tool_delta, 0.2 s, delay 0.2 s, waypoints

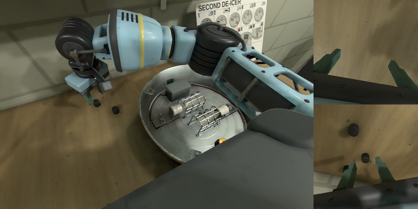R -216 339 308, -20 97 11, -47 0 -88, 44. L -466 268 -57, 1 100 0, 90 -1 43, 110. Base. Head -26 52. Camera 416, 0 78 62, 100 0 0

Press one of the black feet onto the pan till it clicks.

R474495523496496484500 L500500500501500500500 B500500500 E500500
